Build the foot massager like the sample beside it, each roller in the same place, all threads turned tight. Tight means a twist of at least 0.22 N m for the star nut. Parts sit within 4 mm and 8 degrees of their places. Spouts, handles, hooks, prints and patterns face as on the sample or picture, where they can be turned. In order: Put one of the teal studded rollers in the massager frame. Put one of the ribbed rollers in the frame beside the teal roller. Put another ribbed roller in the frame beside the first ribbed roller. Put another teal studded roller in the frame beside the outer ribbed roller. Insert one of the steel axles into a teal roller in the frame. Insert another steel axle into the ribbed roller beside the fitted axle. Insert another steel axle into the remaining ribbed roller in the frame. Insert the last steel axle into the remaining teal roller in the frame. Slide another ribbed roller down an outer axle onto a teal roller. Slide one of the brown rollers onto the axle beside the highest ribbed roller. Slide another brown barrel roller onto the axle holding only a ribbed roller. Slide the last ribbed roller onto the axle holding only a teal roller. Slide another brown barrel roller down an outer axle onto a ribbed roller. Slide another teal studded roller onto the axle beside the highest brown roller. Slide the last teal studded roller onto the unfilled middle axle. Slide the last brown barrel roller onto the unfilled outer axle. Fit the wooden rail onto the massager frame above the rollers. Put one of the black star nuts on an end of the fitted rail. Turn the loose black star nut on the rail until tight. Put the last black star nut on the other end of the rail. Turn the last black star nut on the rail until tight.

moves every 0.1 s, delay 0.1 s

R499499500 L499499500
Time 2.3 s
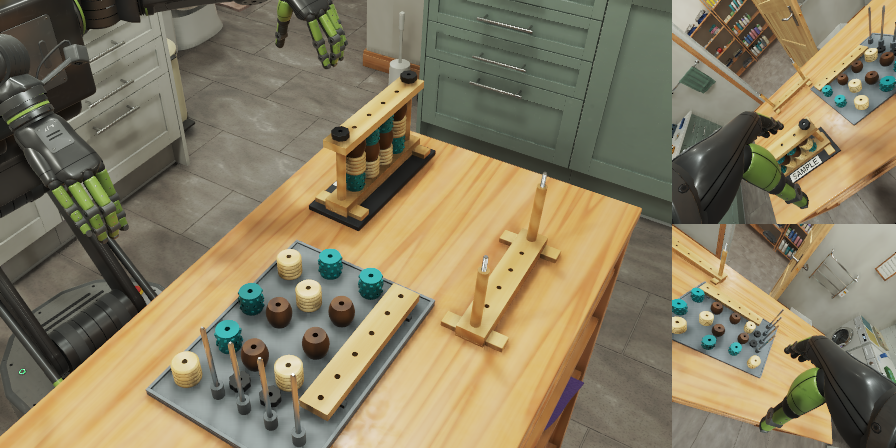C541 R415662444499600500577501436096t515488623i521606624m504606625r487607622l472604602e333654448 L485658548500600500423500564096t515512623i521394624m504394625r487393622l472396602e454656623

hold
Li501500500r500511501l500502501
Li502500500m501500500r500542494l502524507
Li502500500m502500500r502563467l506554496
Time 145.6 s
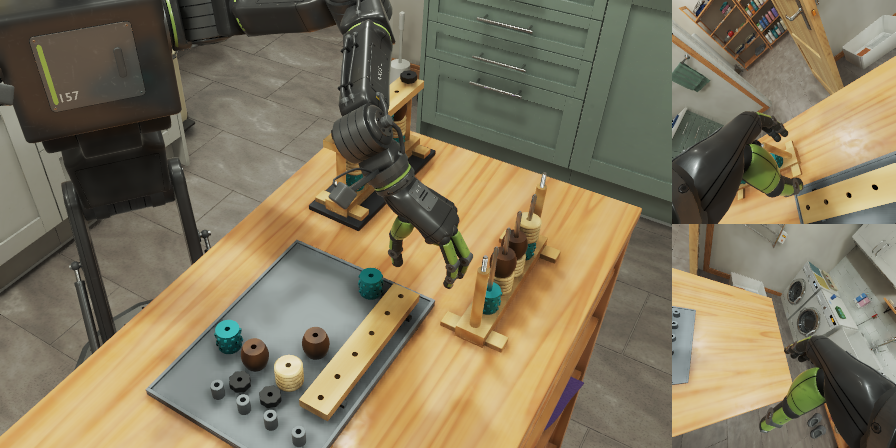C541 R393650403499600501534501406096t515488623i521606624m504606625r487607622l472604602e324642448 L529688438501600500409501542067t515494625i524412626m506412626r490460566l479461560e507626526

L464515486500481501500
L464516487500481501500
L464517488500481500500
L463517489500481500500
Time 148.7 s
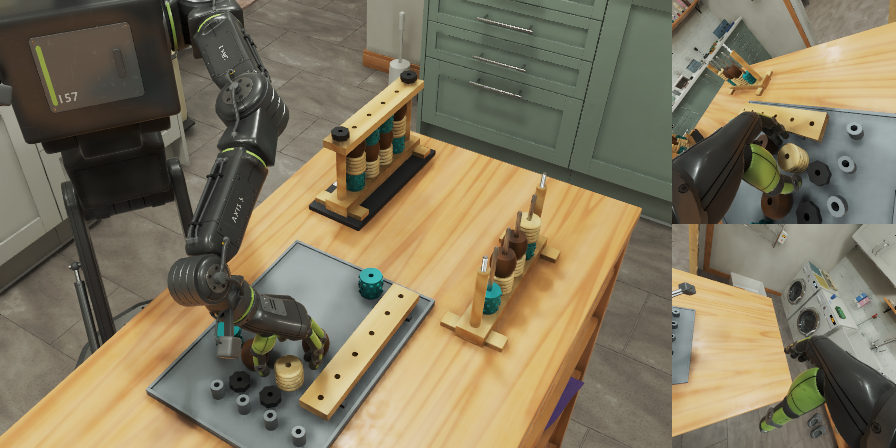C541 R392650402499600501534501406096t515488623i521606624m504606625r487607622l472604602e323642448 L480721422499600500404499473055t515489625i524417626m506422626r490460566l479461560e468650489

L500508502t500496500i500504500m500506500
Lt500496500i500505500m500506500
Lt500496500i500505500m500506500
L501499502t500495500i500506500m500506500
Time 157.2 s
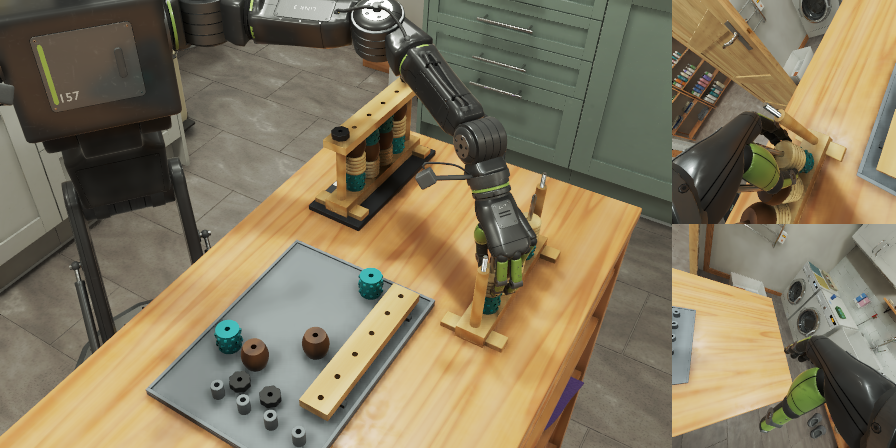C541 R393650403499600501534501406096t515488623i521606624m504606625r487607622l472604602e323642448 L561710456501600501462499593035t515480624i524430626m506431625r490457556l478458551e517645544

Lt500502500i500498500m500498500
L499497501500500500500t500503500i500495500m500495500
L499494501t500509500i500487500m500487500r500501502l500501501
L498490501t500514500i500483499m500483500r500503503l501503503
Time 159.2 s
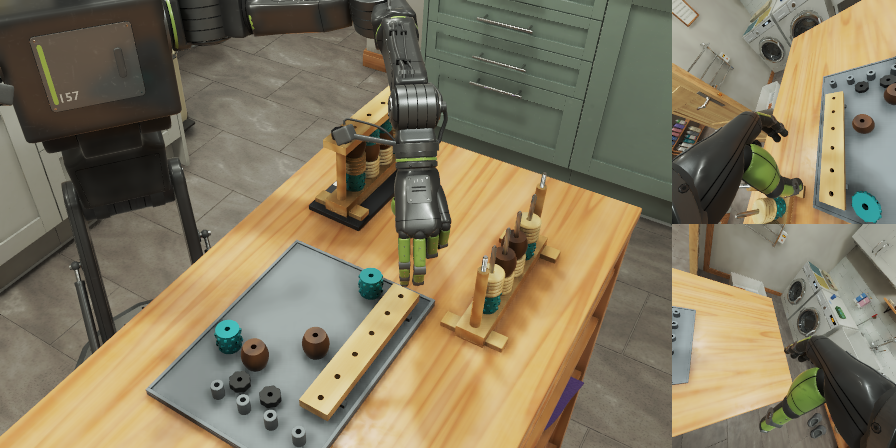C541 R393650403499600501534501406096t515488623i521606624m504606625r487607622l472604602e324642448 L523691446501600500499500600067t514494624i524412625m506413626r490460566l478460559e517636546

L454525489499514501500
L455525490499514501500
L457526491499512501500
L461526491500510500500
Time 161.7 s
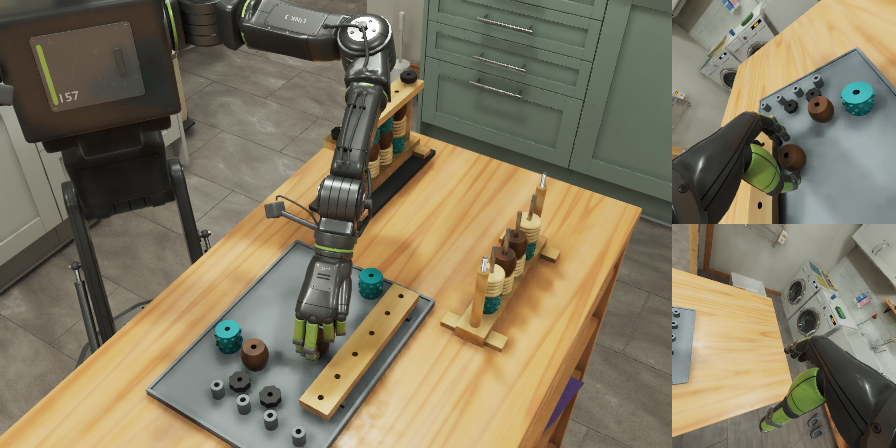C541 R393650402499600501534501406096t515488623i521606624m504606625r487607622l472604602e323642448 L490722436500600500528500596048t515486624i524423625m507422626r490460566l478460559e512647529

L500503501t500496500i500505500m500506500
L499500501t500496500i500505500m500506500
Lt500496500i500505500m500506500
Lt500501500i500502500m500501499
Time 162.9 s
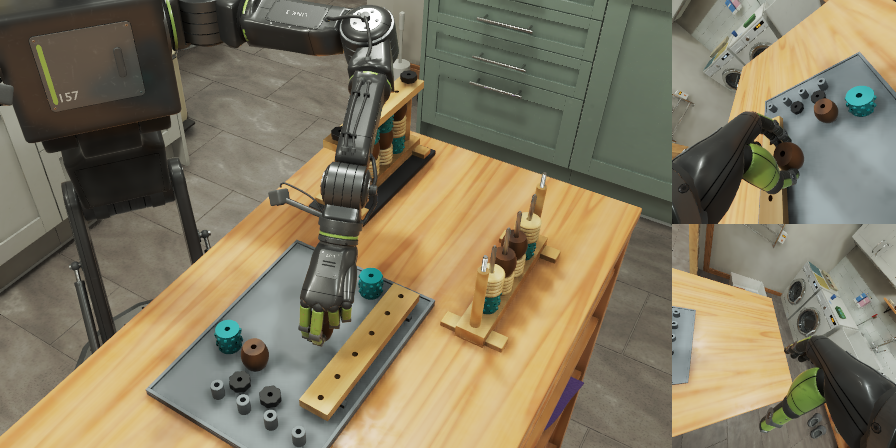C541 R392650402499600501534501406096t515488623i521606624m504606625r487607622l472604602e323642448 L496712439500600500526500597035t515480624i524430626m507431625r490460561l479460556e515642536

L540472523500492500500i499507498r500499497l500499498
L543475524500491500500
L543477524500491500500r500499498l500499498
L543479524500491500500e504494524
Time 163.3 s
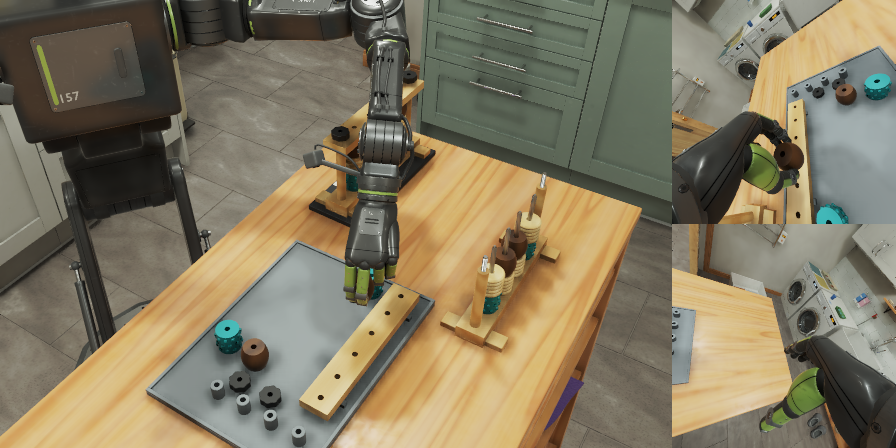C541 R393650403499600501534501406096t515488623i521606624m504606625r487607622l472604602e324642448 L511703448500600499516501599035t515480624i524430625m507432625r491459558l479459553e518640546

L543480525500490500500r499499498l500499498e503494523
L544480525501490499500
L544480525501490499500
L544481525500490500500
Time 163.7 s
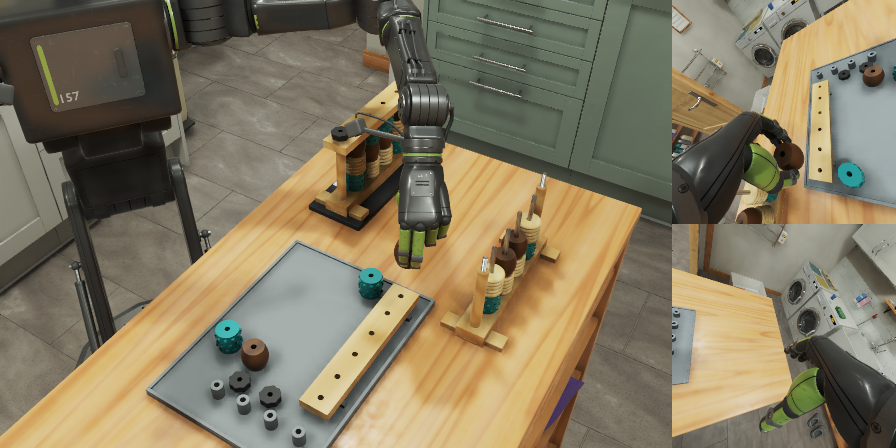C541 R393650403499600501534501406096t515488623i521606624m504606625r487607622l472604602e324642448 L530694459500600499502501600035t515480624i524430625m507432625r490458556l478458551e519639557

L544482526500490500500
L544482526500491500500
L544481525500491499500
L544481525500490499500
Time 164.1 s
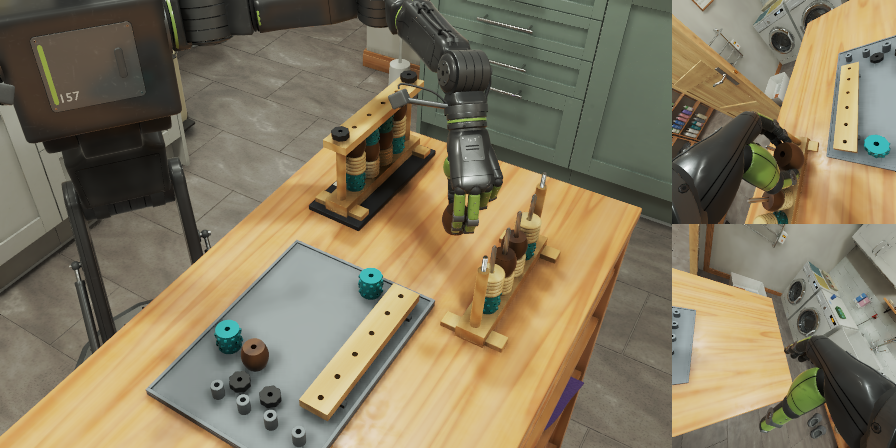C541 R393650403499600501534501406096t515488623i521606624m504606625r487607622l472604602e324642448 L549687470499600499488501599035t515480624i524430625m507432625r490458556l478458551e519640564

L543482524500491500500e500495497
L541483524501492500500e499493494
L539483523501494499500e499494490
L533486519500497499500e499494486
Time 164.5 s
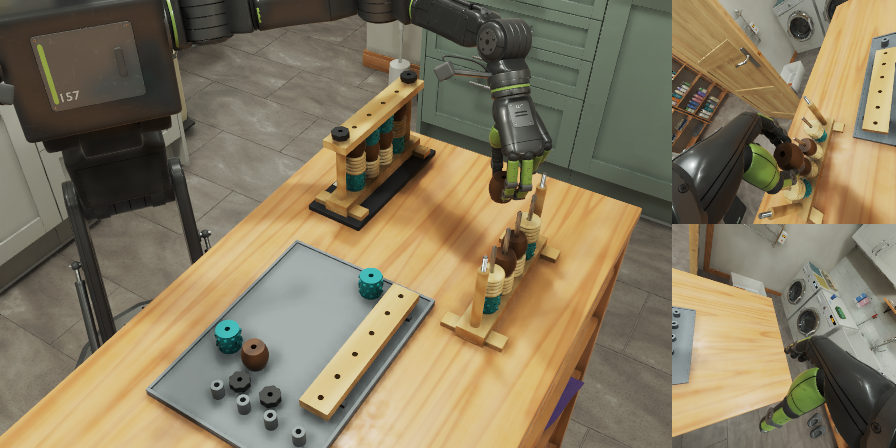C541 R393650403499600501534501406096t515488623i521606624m504606625r487607622l472604602e323642448 L568680480499600499474500597035t515480624i524430625m507432625r490458556l478458551e519638564

L525489515500498500500e499496484
L516492510e498498487
L509495507
L503496503500500499500
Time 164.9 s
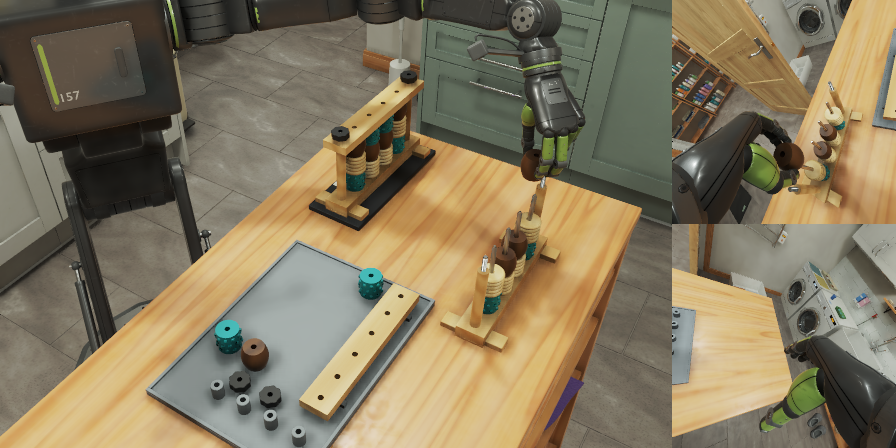C541 R393650403499600501534501406096t515488623i521606624m504606625r487607622l472604602e323642448 L580676487499600500471500596035t515480624i524430625m507432625r490458556l478458551e519637559

hold
L498498501
hold
hold
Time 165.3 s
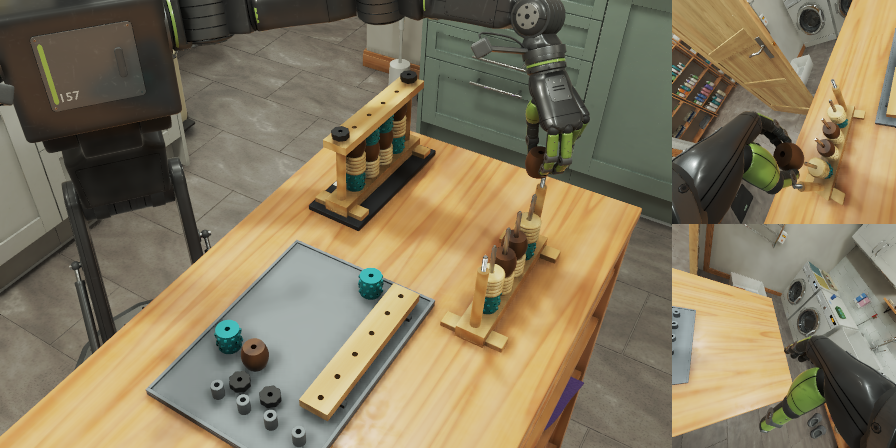C541 R393650403499600501534501406096t515488623i521606624m504606625r487607622l472604602e323642448 L581676488500600500471500596035t515480624i524430625m507432625r490458556l478458551e519636559

hold
hold
L497498501
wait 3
L499502501
L500508501
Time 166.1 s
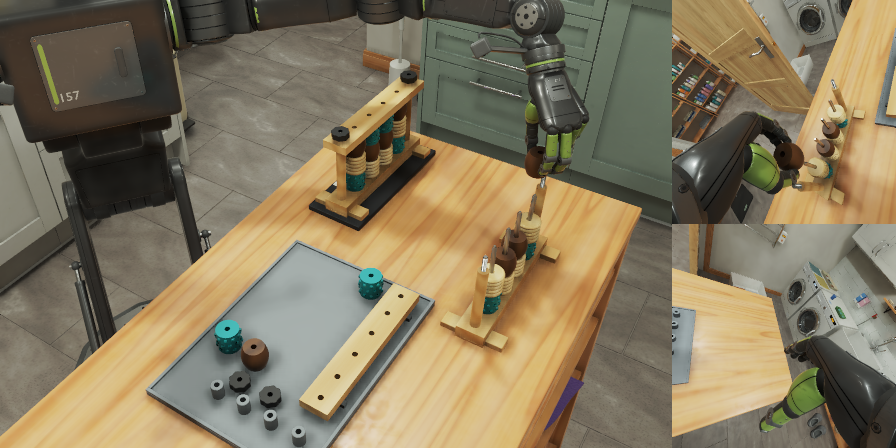C541 R393650403499600501534501406096t515488623i521606624m504606625r487607622l472604602e323642448 L581676488500600500471500596035t515480624i524430625m507432625r490458556l478458551e519637559

L500516501
L501522501
L500522501
L499519501499500499500
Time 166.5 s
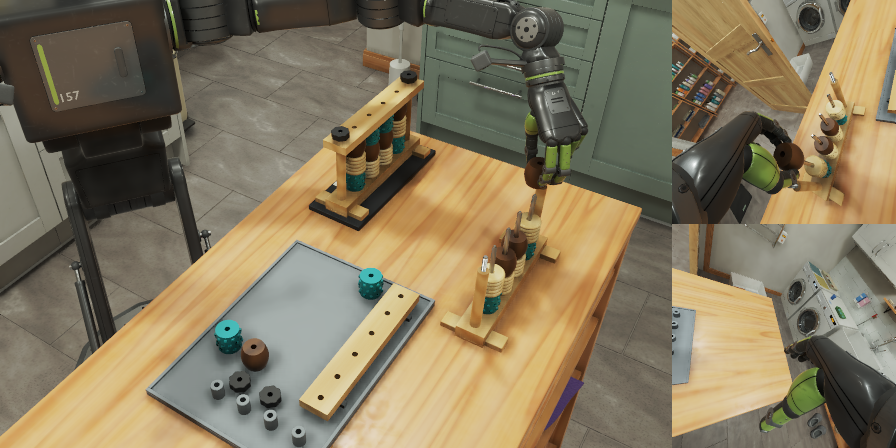C541 R393650403499600501534501406096t515488623i521606624m504606625r487607622l472604602e323642448 L582682488500600500471500596035t515480624i524430625m507432625r490458556l478458551e519639559

L497520501
L496523501
L496524501
L497522501
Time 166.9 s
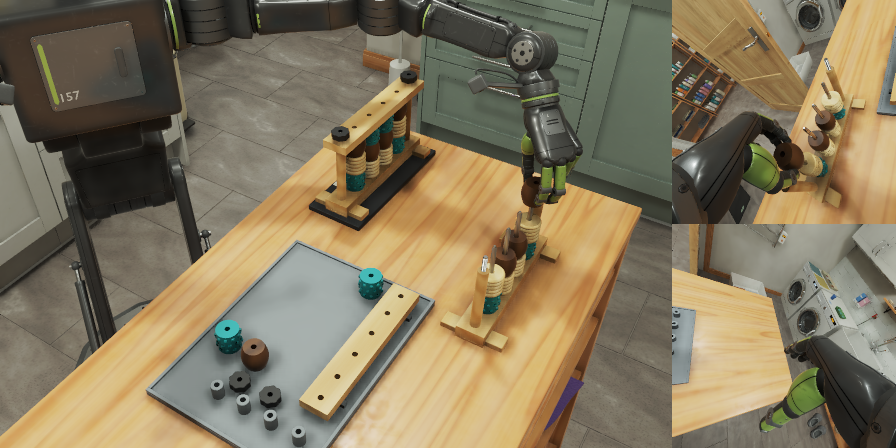C541 R393650403499600501534501406096t515488623i521606624m504606625r487607622l472604602e323642448 L582692488501600499471501596035t515480624i524430625m507432625r490458556l478458551e519643560

L497516500
L497509500
L498503500
hold
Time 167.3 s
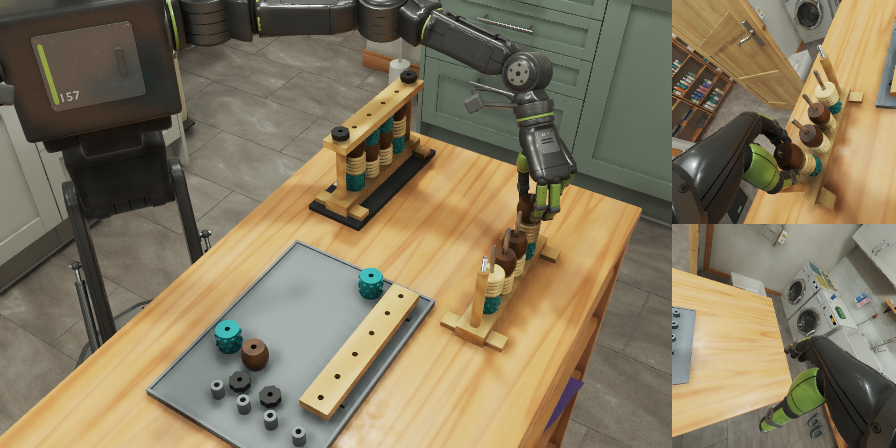C541 R393650403499600501534501406096t515488623i521606624m504606625r487607622l472604602e323642448 L581700488501600499471501596035t515480624i524430625m507432625r490458556l478458551e520645561

L498498501
hold
Lt500490498i500505499m499504499r500499500
L498498501500499500500t500496500i500502500m500502500
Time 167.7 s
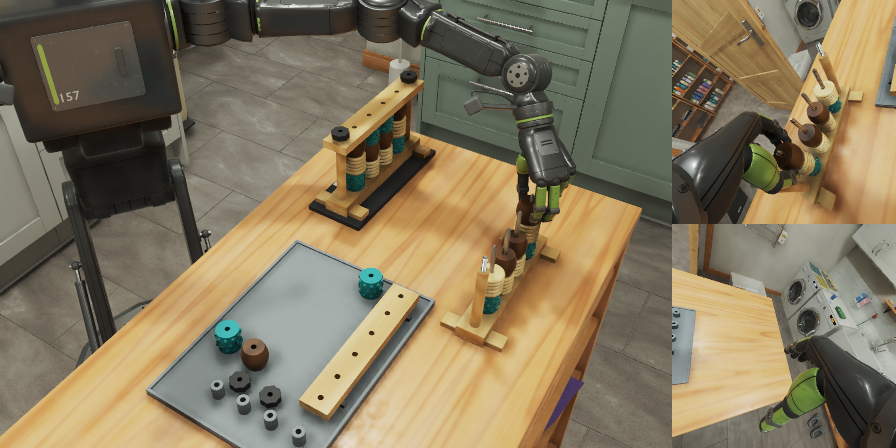C541 R393650403499600501534501406096t515488623i521606624m504606625r487607622l472604602e323642448 L581701488501600499471501596035t515481624i524430625m507432625r490458556l478458551e520645561

Lt500501500i500499500m500499500r500501500
L498497501t500503500i500497500m501497500r500501500
L498496500500501500500t500505500i500495500m500495500
L498494500t500515500i500483500m500481500r500500503l500502504
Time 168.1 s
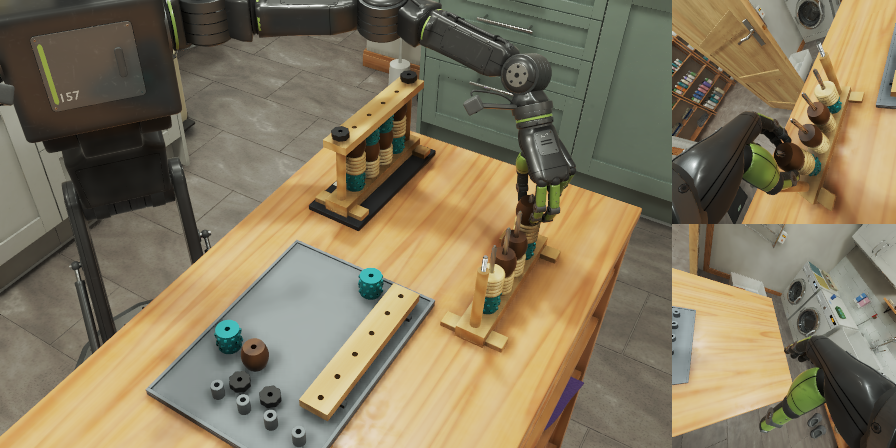C541 R393650403499600501534501406096t515488623i521606624m504606625r487607622l472604602e323642448 L581700488500600499470501596041t515484624i524427625m507428626r490459556l478458551e520645561

L498490501t500511500i500486500m500484500r500501504l500501503
L499481501t500506500r500501507l501502506e499492497
L497474501l501501504e500490499
L490471499500501500500r500501503l501501504e500490503
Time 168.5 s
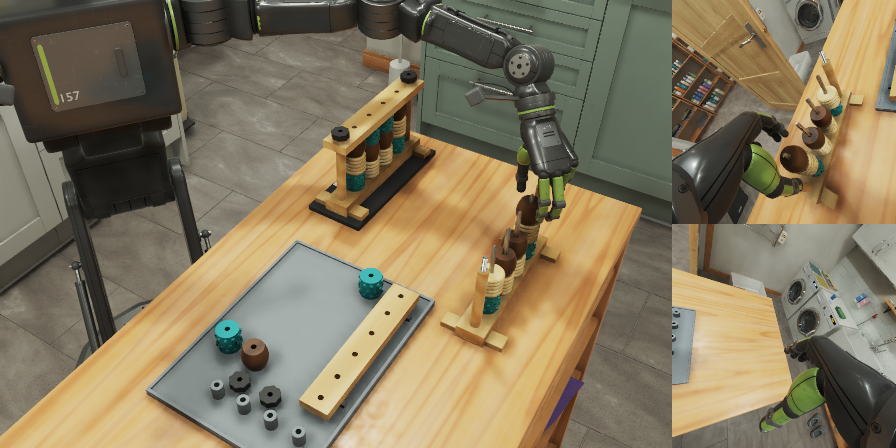C541 R393650403499600501534501406096t515488623i521606624m504606625r487607622l472604602e323642448 L581693488500600499471501596066t515494625i524413625m507412626r490460563l479461557e519643561

L482473497500503500500r500500502
L471480494500506500500r500500502l500500502
L461489491500509500500
L453499489500513500500r500500501
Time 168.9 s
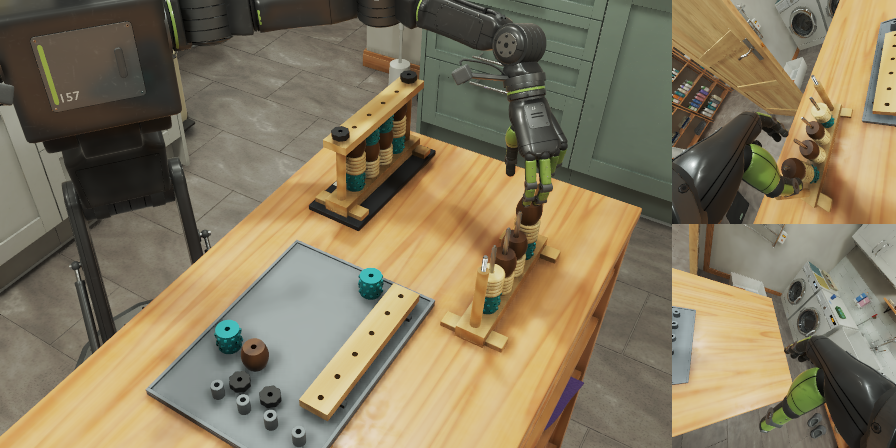C541 R393650403499600501534501406096t515488623i521606624m504606625r487607622l472604602e323642448 L570686485500600499479501598066t515494625i524413625m507412626r490460565l479461560e519641567

L449507488500515500500r500500501
L448513488500516500500
L449516488500517501500
L451519488500517501500e499500499
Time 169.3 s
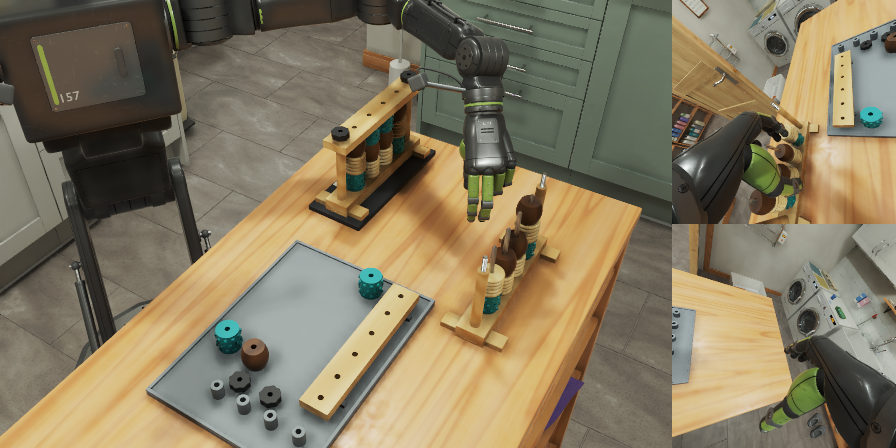C541 R393650403499600501534501406096t515488623i521606624m504606625r487607622l472604602e324642448 L549691479501600499502501600066t515494625i524413625m507412626r490460566l478461560e519643571

L452521488500516500500
L453523489500516500500
L454525490500516501500
L456525490500514501500
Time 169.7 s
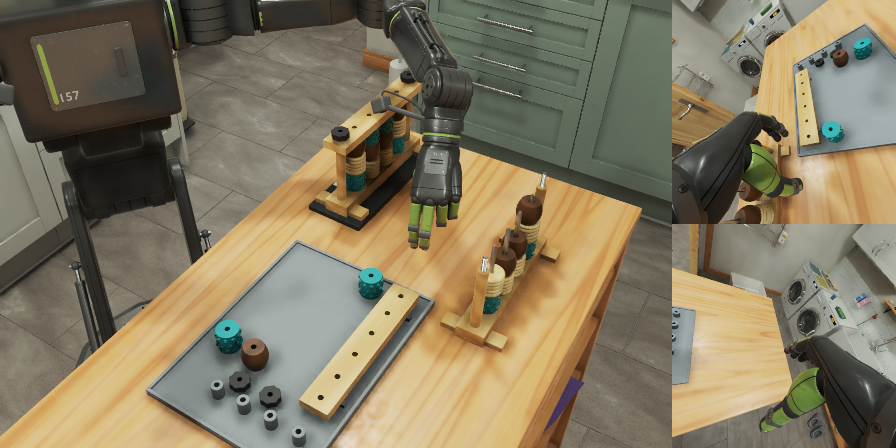C541 R393650403499600501534501406096t515488623i521606624m504606625r487607622l472604602e324642448 L532700474501600500523500597066t515494625i524413625m507412626r490460566l478461560e519643570

L460524490500511500500
L467521492500508500500
L474517495
L482511497499502500500
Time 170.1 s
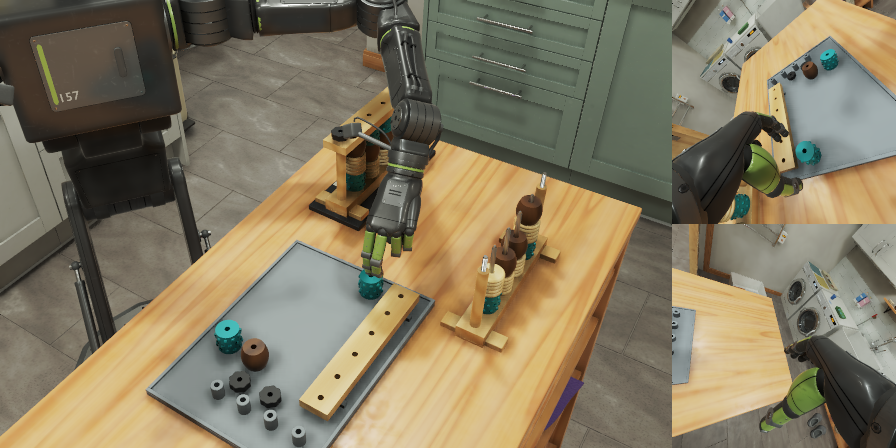C541 R393650402499600501534501406096t515488623i521606624m504606625r487607622l472604602e324642448 L517710470500600500537500593066t515494625i524413625m507412626r490460566l478461560e520645565

L489506498
L494502500
hold
hold
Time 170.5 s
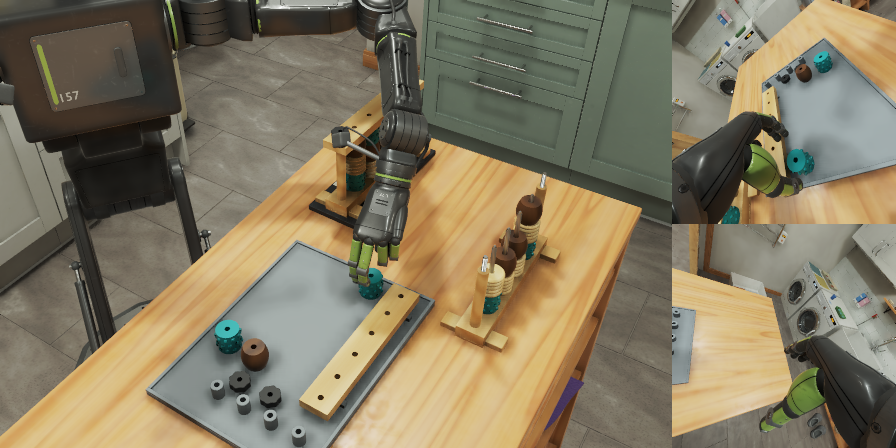C541 R393650403499600501534501406096t515488623i521606624m504606625r487607622l472604602e324642448 L513713469500600499539501592066t515494625i524413625m507412626r490460566l478461560e520646563

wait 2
L499501500t500496500i500505500m499505500
Re501499500 L500505500e500498494
L500511500501500500500t500496500i500505500m500505500
L500515500t500496500i500505500m500505500
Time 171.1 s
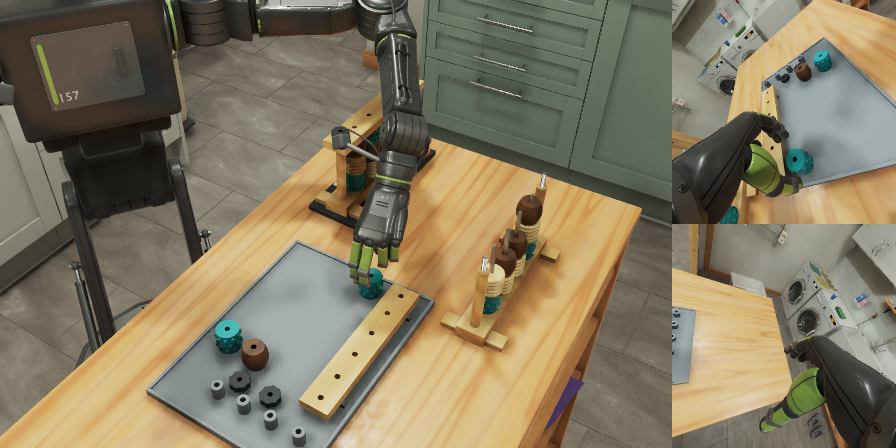C541 R393650403499600501534501406096t515488623i521606624m504606625r487607622l472604602e323642448 L513715469500600499538501592059t515491625i524418625m506417626r490460566l478461560e520646562

L499519501t500496500i500505500m500505500
L499518500t500496500i500505500m500506500
L498513500t500496500i500505500m500506500
L498507501t500496500i500505500m500506500
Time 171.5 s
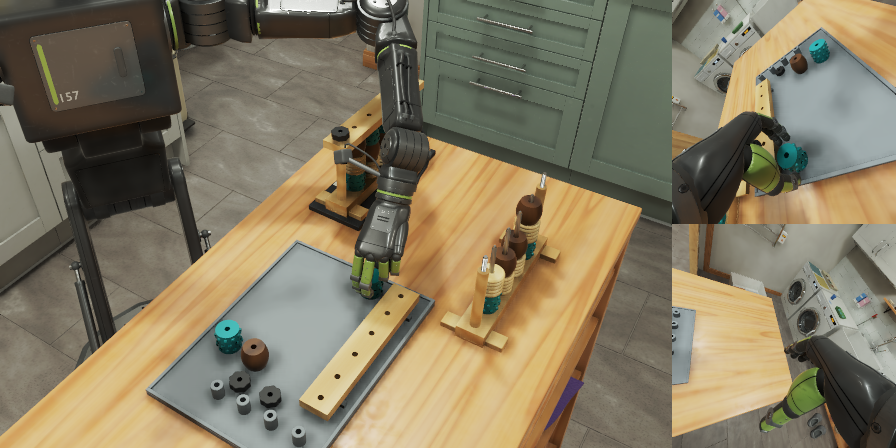C541 R393650403499600501534501406096t515488623i521606624m504606625r487607622l472604602e323642448 L513722469500600500538500592049t515487625i524423625m506422626r490460566l478461560e520648560

L499502501t500496500i500505500m500506500
Lt500496500i500505500m500506500
Lt500495500i500505500m500506500
L499498501500499500500t500499500i500506500m500501500
